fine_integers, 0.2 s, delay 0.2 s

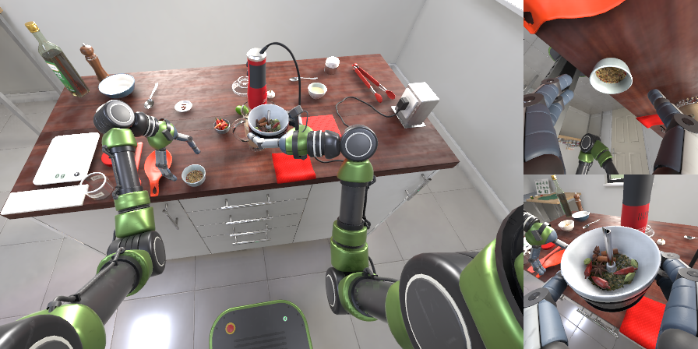R 561 -100 231, 82 45 -35, 48 -88 0, 99, tips 0 -57 145, 12 59 146, -12 58 147. L 599 170 72, -27 -33 -91, 77 -64 0, 105, tips 0 62 145, 12 -60 147, -12 -60 147. Base. Head -9 56. Camera 105 -10 696, 55 -8 -83, -15 -99 0
56057,-10037,23115,-23010,-5922,-15938,9884,0,-5749,14541,1151,5863,14619,-1152,5827,14666,59856,16950,7209,26260,12269,-5825,10494,0,6175,14525,1151,-6027,14658,-1152,-6031,14673,0,0,0,-1488,9790

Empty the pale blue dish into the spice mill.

56062,-10024,23147,-23005,-5919,-15942,8420,0,-2934,14542,1151,3466,14718,-1152,3137,14750,59955,16864,7225,26262,12272,-5822,10508,0,6189,14504,1151,-6067,14651,-1152,-6071,14666,-4,-21,-2,-1485,9790
